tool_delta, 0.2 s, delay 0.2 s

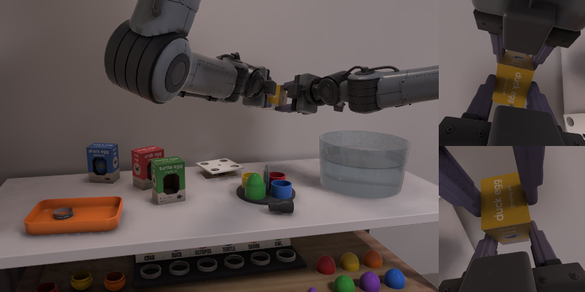R 175 152 1108, -47 23 85, 13 -93 33, 49. L 126 133 1073, 37 26 89, -10 96 -24, 50. Base. Camera 371, 0 25 97, 100 0 0

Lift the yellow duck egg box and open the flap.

R498497501506500506495 L499501498508500500499 B500500500
